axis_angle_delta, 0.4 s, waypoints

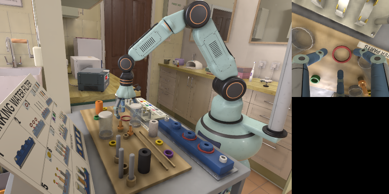R 414 -223 42, 0 -1 -100, 16 99 -1, 74, tips 0 -45 147, 39 23 147, -39 23 147. Base. Camera 719 475 382, -49 -82 -31, -87 50 6

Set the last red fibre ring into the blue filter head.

position: 0.1 0.0 -1.3; rotation: -0.90 0.44 0.00 0.8; gripper: 6.4; thumb: 0.0 0.4 -0.3; index: -0.5 -0.3 -0.3; middle: 0.5 -0.3 -0.3
base: 0.0 0.0 0.0
